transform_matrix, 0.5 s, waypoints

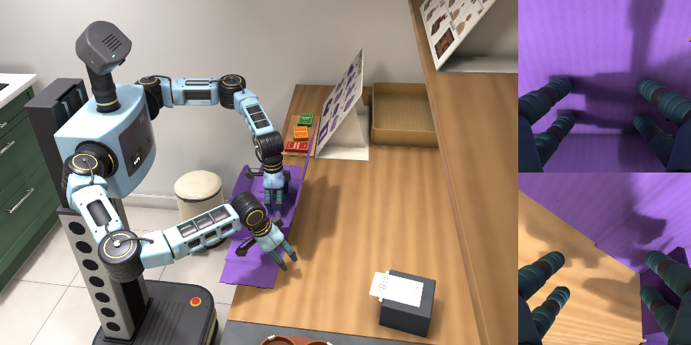R 565 -200 905, 27 30 -92, -68 73 4, 69, tips 18 -42 131, 19 43 131, -19 42 131, -19 -42 131. L 523 43 879, 8 0 -100, 3 100 0, 57, tips 19 36 131, 19 -36 131, -19 -36 131, -19 36 131. Base. Camera 736 -1126 1838, -18 80 -58, 98 18 -6
right matrix: -0.685 -0.678 0.268 0.565 -0.609 0.734 0.301 -0.200 -0.400 0.043 -0.915 0.905; gripper: 0.069; thumb: 0.018 -0.042 0.131; index: 0.019 0.043 0.131; middle: -0.019 0.042 0.131; ring: -0.019 -0.042 0.131
left matrix: -0.996 0.032 0.078 0.523 0.032 0.999 0.000 0.043 -0.078 0.002 -0.997 0.879; gripper: 0.057; thumb: 0.019 0.036 0.131; index: 0.019 -0.036 0.131; middle: -0.019 -0.036 0.131; ring: -0.019 0.036 0.131
base: 0.000 0.000 0.000

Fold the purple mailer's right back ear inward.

right matrix: -0.919 -0.339 0.200 0.537 -0.305 0.935 0.181 -0.165 -0.248 0.106 -0.963 0.905; gripper: 0.068; thumb: 0.018 -0.041 0.131; index: 0.019 0.042 0.131; middle: -0.019 0.044 0.131
left matrix: -0.996 0.032 0.086 0.523 0.032 0.999 -0.003 0.043 -0.086 0.000 -0.996 0.870; gripper: 0.069; thumb: 0.019 0.040 0.132; index: 0.019 -0.045 0.132; middle: -0.019 -0.037 0.131
